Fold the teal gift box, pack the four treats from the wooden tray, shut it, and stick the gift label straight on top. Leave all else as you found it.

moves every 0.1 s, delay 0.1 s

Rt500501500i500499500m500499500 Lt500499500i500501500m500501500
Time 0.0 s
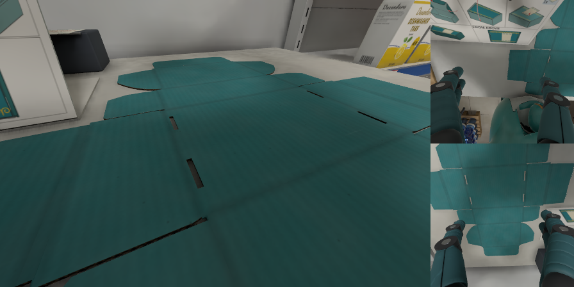C539 R506471301500600501408500462126t500425646i512574647m488574647e580411303 L439471270500600500592500538126t500575645i512426647m488426647e375426234 E477538

R500497500t500509500i500491500m500491500 L500497500t500491500i500509500m500509500
R500492500t500512500i500488500m500488500 L500492500t500488500i500512500m500512500
R500492500t500511500i500489500m500489500 L500492500t500489500i500511500m500511500
Rt500508499i500490499m500490499 Lt500492500i500511500m500511500
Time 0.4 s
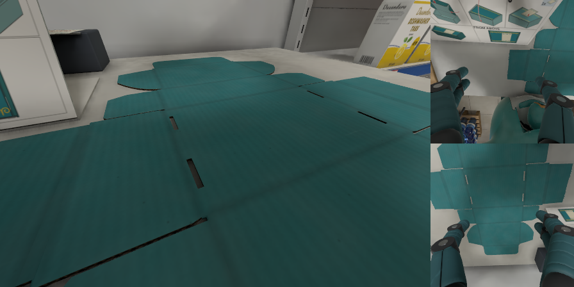C539 R506468301500600501408500462108t500436646i512562647m488562647e581410302 L439468270500600500592500538109t500564646i512438647m488438647e375425234 E477538

Rt500507500i500489500m500489500 Lt500493500i500511500m500511500
Rt500506500i500489500m500489500 L500500500t500494500i500511500m500511500
Rt500506500i500488500m500488500 Lt500494500i500511500m500511500
R500497500t500507500i500489500m500489500e500491494 L500497500t500494500i500511500m500511500e500503504
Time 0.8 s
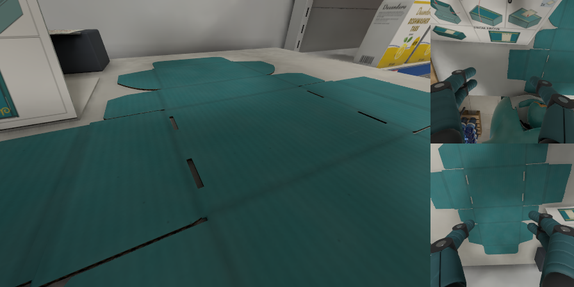C539 R506468301500600501408500462088t500444646i512549647m488549647e581410302 L439468270500600500592500538089t500556646i512450647m488450647e375425234 E477538

R500489499501500500500t500508500i500489500m500489500e500473483 L501489499501500500500t500493500i500511500m500511500e500507510
R500479499t500508500i500488500m500488500e500459475 L501480499t500492500i500511500m500511500e501505513
R500475499t500509500i500488500m500488500e499456474 L500476499501500501500t500491500i500512500m500512500e503501512
R500477500t500509500i500488500m500488500e498462479 L500477500t500491500i500512500m500512500e505498509
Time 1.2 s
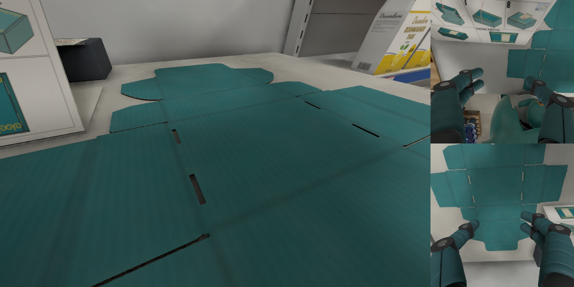C539 R507467299499600502408500462065t500453646i512536647m488536647e581402292 L440467269500600502592499538067t500547646i512463647m488463647e376434237 E477538

R500484501t500509500i500488500m500488500e498473490 L500484501499500500500t500491500i500512500m500512500e505499506
R500493502t500510500i500488500m500488500e498487500 Lt500491500i500513500m500513500e504506506
R500501502499500500500t500512500i500494500m500494500e499498504 L499501501498500500500t500489500i500506500m500506500
Rt500512500i500495500m500495500e500503503 L499503501t500488500i500506500m500506500e501508504
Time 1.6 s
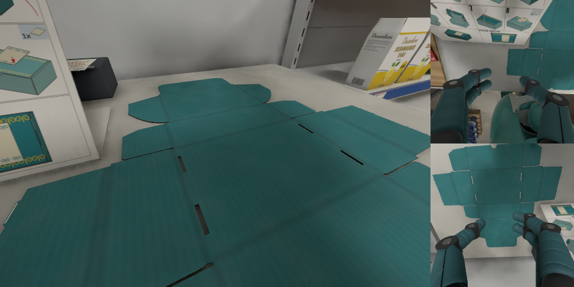C539 R507472299500600501408500462040t500465646i512523647m488523647e580403289 L440472268500600500592500538042t500536646i512477647m488477647e378444239 E477538

Rt500513500 L500499500500500500500t500487500
Rt500504499i500495499m500495499 Lt500496499i500505499m500505499
Rt500513495i500488496m500488496 Lt500486495i500512496m500512496
Rt500504499i500498499m500498499 L500500500t500496499i500502499m500502499 B498499500
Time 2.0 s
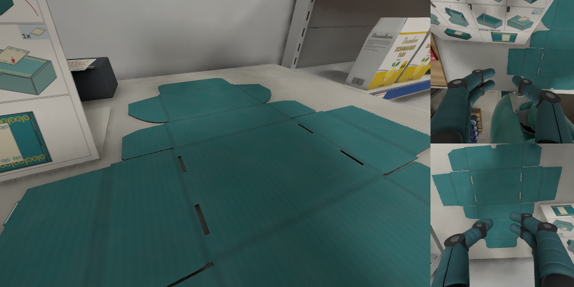C539 R507471299500600501408500462024t500477645i512517646m488517646e580403289 L440471268500600500592500538025t500525645i512482646m488482646e378444239 E477538

Rt500512497i500494498m500494498 Lt500487497i500507498m500507498 B492497500
Rt500497502i500506502m500506502 Lt500502502i500494502m500494502 B483493500
B474489500
R502499497 B466486499
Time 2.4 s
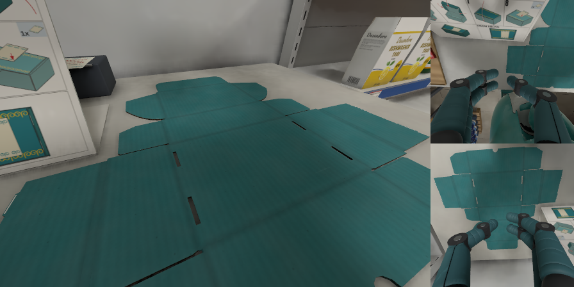C539 R507471299500600500408500462020t500481644i512518646m488518646e581403289 L440471268501600499592500538019t500519645i512483646m488482646e379444239 E477538

Rt500498501 B458483499
B452480499
B447478500
B443476500
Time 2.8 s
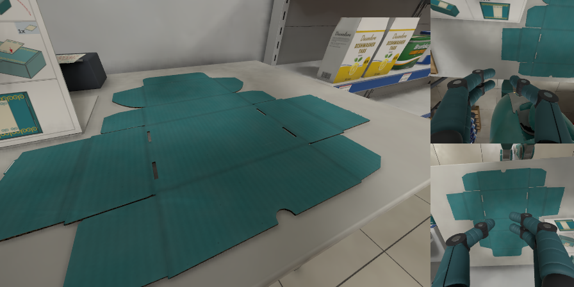C539 R507471299500600501408500462024t500479645i512520647m488520647e580403289 L440471268500600500592500538024t500522645i512480647m488480647e378444239 E477538

B440475499
B438475499
B437474499
B438474499
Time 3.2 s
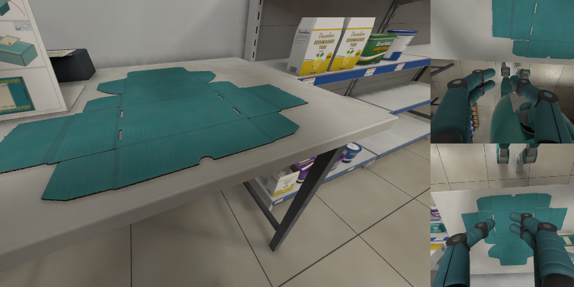C539 R507471299500600501408500462024t500479645i512520647m488520647e580403289 L440471268500600500592500538024t500522645i512480647m488480647e378444239 E477538

B441475499
B444477499
B448479499
B454481500
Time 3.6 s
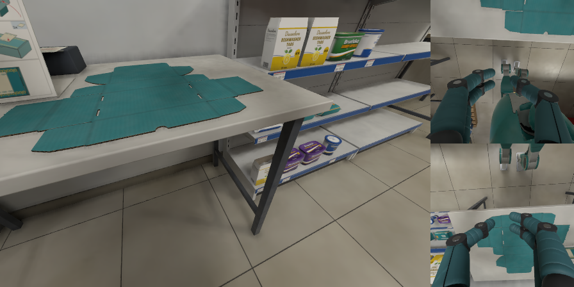C539 R507471299499600501408500462024t500479645i512520647m488520647e580403290 L440471268500600500592500538024t500522645i512480647m488480647e378444240 E477538

B460483500
B468486500
B476490499
B484494499
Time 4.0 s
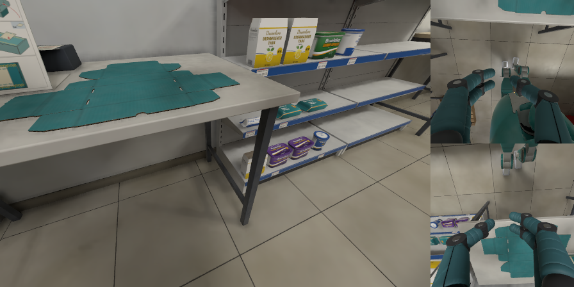C539 R507471299499600501408500462024t500479645i512520647m488520647e580403290 L440471268500600500592500538024t500522645i512480647m488480647e378444240 E477538

B492497500
hold
hold
hold
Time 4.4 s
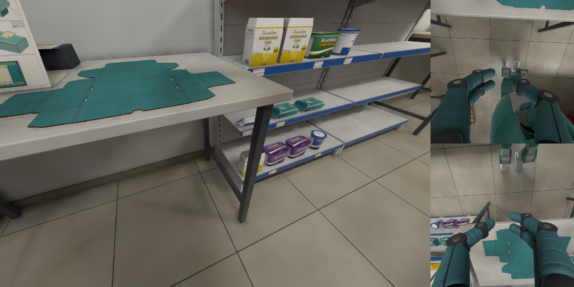C539 R507471299499600501408500462024t500479645i512520647m488520647e580403289 L440471268500600500592500538024t500522645i512480647m488480647e378444239 E477538

hold
hold
hold
hold
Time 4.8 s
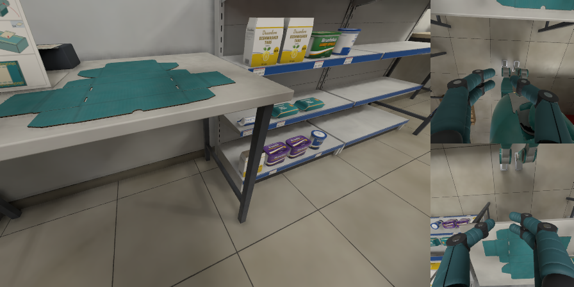C539 R507471299499600501408500462024t500479645i512520647m488520647e580403289 L440471268500600500592500538024t500522645i512480647m488480647e378444239 E477538

E501499
E514489
E541470
E572447
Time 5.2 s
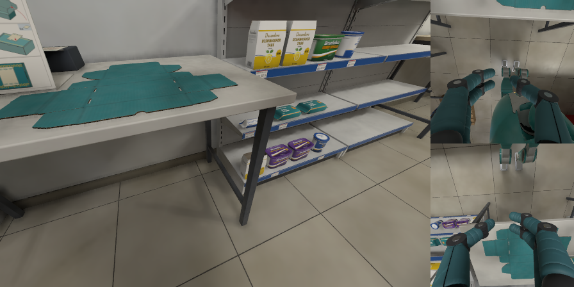C536 R511472298500600501406500467024t500479645i512520647m488520647e583404284 L443472271500600500594500533024t500522645i512480647m488480647e379445246 E480536

E592433
E591433
E569449
hold
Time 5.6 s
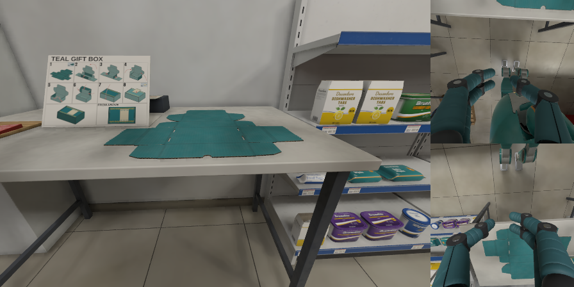C520 R535478286500600501400500504024t500479645i512520647m488520647e598410247 L462478286500600500600500496024t500522645i512480647m488480647e394451286 E502520

hold
hold
hold
hold
hold
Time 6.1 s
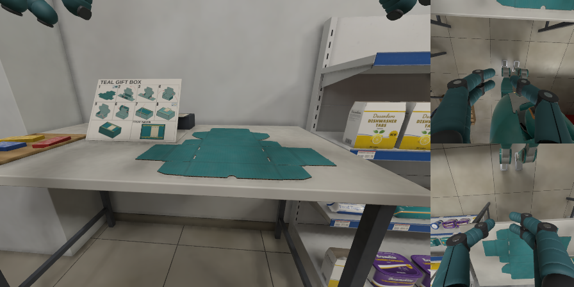C518 R539480284500600501400500509024t500479645i512520647m488520647e599411241 L465479288500600500600500491024t500522645i512480647m488480647e397452291 E505518

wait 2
L500501499499500500500
L500502497497500499500
L501503495495501499500
L501504493493501498500e497502498
L501505491490501497500e494501496
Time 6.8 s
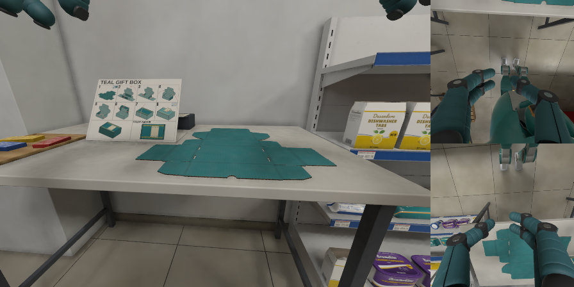C518 R539480284500600501400500509024t500479645i512520647m488520647e599411241 L466480286501600494599498490024t500522645i512480647m488480647e396454291 E505518

L501505489488501497500e494504497
L502504488486502496500e495506498
L503503486485501495500e492506496
L504503485483500494500e491506495
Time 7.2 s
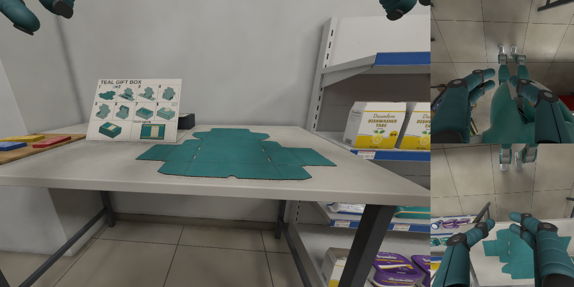C518 R539479284500600501400500509024t500479645i512520647m488520647e599411241 L467482281506597475599491489024t500522645i512480647m488480647e394455290 E505518

L505501484481500492500e491508495
L506499484479499491500e491510495
L507494485477497489500e489509493
L509491487477495488500e489508492
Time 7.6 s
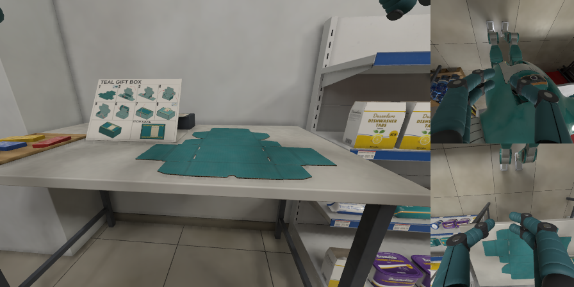C518 R539479284500600501400500509024t500479645i512520647m488520647e599411241 L469481273518583448597476495024t500522645i512480647m488480647e389459287 E505518

L510488490476494487500e487510491
L511484495475492485500e487509490
L512481502474489484500e486510489
L512479509474486484500e486509488
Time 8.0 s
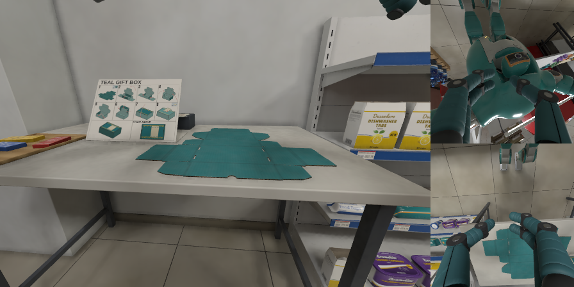C518 R539479284500600501400500509024t500479645i512520647m488520647e599411241 L474474269540553425589458518024t500522645i512480647m488480647e384463283 E505518

L512477518473483484500e486509487
L510478529473479484500e486509486
L507479540474476485500e485507485
L504482550474473486500e486506485
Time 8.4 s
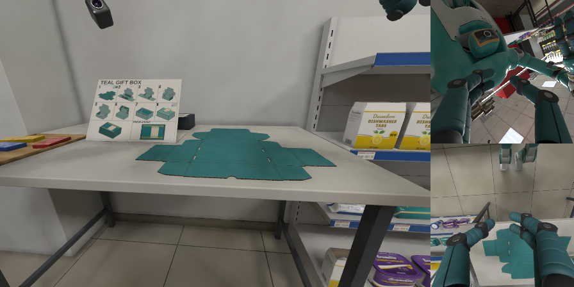C518 R539480284500600501400500509024t500479645i512520647m488520647e599412241 L480464279569509428567455559024t500522645i512480647m488480647e378467277 E505518

L500485560473470488500e486505484
L494489569471467491500e487503484
L487495577468465494500e487501483
L481499579466466496500e488498484
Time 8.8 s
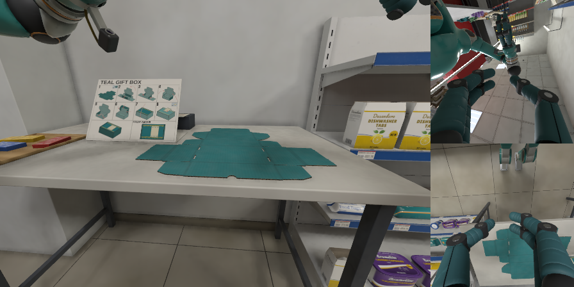C518 R539479284500600501400500509024t500479645i512520647m488520647e599411241 L479457309592474471524481595024t500522645i512480647m488480647e372468271 E505518

L478503575463469498500e490496486
L478506567461473498500e492495488
L479506556460476497500
L481508545459480496500
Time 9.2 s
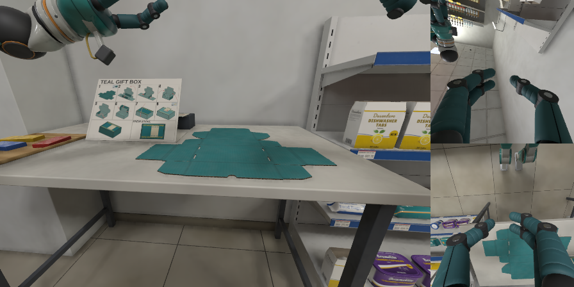C518 R539479284500600501400500509024t500479645i512520647m488520647e599411241 L470458342591472529482536592024t500522645i512480647m488480647e369465266 E505518

L482510536459482494500
L483511528459483493500
L484515519459485493500
L484518512459485492500
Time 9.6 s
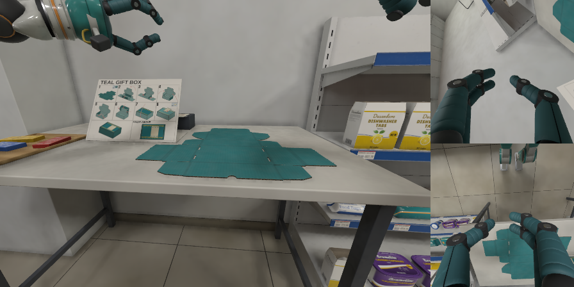C518 R539480284500600501400500509024t500479645i512520647m488520647e599411241 L462464357578495563468583546024t500522645i512480647m488480647e368461263 E505518

L484522504460485492500
L484526497461484493500
L485526491462484494500
L486528486463485496500
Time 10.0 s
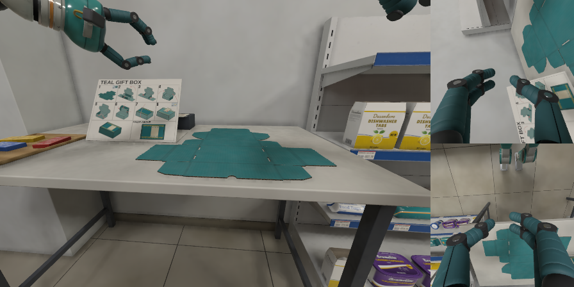C518 R539480284500600501400500509024t500479645i512520647m488520647e599411241 L454476358563529572476595483024t500522645i512480647m488480647e367458260 E505518

L487527482466486499500
L488528480469488503500
L489526481472492506500
L492524486476499510500
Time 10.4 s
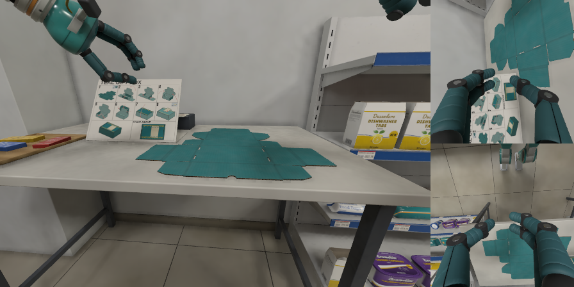C518 R539480284500600501400500509024t500479645i512520647m488520647e599411241 L449488350549563560484575436024t500522645i512480647m488480647e368456262 E505518

L497521493481507515500
L503518500486515518500e521502532
L507513506491520518500e525497533
L509508509495523516500e526497531
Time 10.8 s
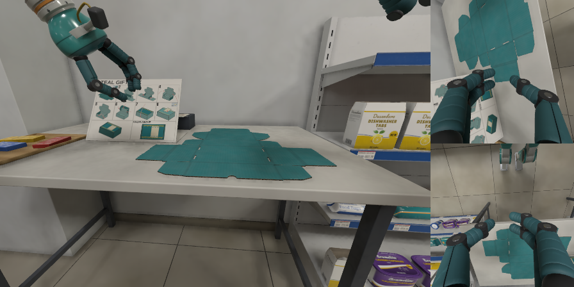C518 R539480284500600501400500509024t500479645i512520647m488520647e599411241 L448498347539585535459550424024t500522645i512480647m488480647e376457274 E505518

L510506510497524514500e526497528
L511503509498523513500e526492524
L511500508499522512500e526490521
L511498507499521512500e526490519
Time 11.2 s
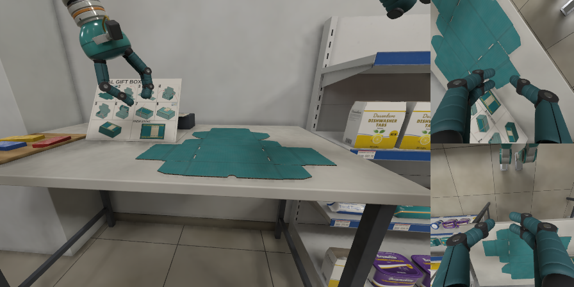C518 R539479284500600501400500509024t500479645i512520647m488520647e599411241 L452500350529594519426535443024t500522645i512480647m488480647e387454285 E505518

L510498506498520511500e526491518
L509496505498520510500e525489515
L508493504498519509500e523490512
L507491503499516509500e522489510
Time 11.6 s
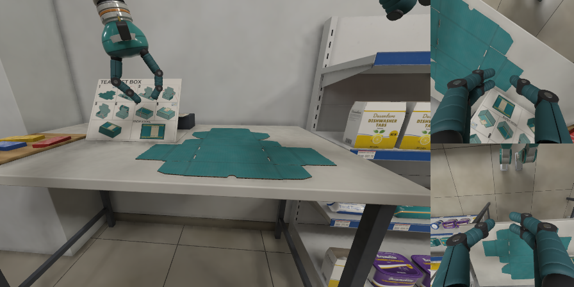C518 R539479284500600501400500509024t500479645i512520647m488520647e599411241 L456498353518598509407520469024t500522645i512480647m488480647e398450291 E505518

L506493502498515508500e521490509
L506491502498514507500e519488506
L505493501498512506500e517492506
L505491501499511505500e515490504
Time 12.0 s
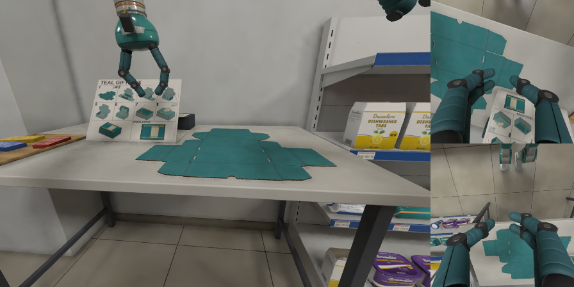C518 R539480284500600501400500509024t500479645i512520647m488520647e599411241 L458495353509599503401510488024t500522645i512480647m488480647e405446294 E505518

L503492501499509505500
L503493500499508504500
L502495500499506503500
L502496501499504503500
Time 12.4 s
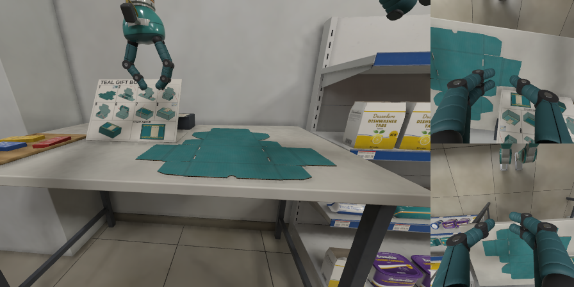C518 R539479284500600501400500509024t500479645i512520647m488520647e599411241 L460491353502600500400502504024t500522645i512480647m488480647e411443296 E505518

L501497501500503502500
hold
hold
hold
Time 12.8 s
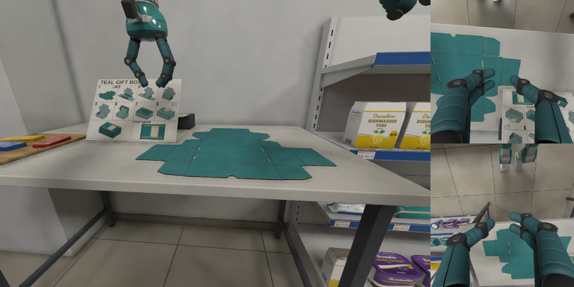C518 R539479284500600501400500509024t500479645i512520647m488520647e599411241 L460490354500600500400500507024t500522645i512480647m488480647e413442296 E505518

hold
R501499501
R504498503501502500500
R507496505502503501500
R510494507503504501500e506499491
